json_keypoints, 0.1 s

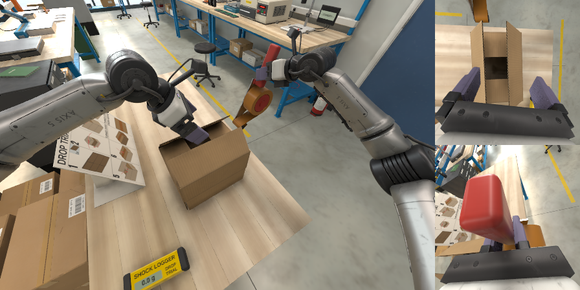R 735 -283 356, 76 43 -48, 33 -90 -28, 22. L 550 -21 345, 11 -54 -83, -99 -16 -3, 94. Base. Head -12 50. Camera 235 -16 625, 63 -13 -77, -21 -98 0
{"right": {"points": [643.4, -335.1, 413.6, 728.0, -264.6, 361.7, 742.0, -302.3, 350.1]}, "left": {"points": [536.2, 43.9, 445.0, 493.3, -30.3, 343.5, 605.8, -12.1, 346.7]}, "base": [0.0, 0.0, 0.000], "head": [-0.210, 0.872]}

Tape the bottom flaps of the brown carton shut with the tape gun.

{"right": {"points": [611.1, -363.5, 409.5, 697.9, -299.3, 356.1, 704.7, -317.2, 349.5]}, "left": {"points": [530.5, 89.2, 430.0, 499.7, 1.7, 335.0, 608.2, 36.5, 336.1]}, "head": [-0.212, 0.872]}
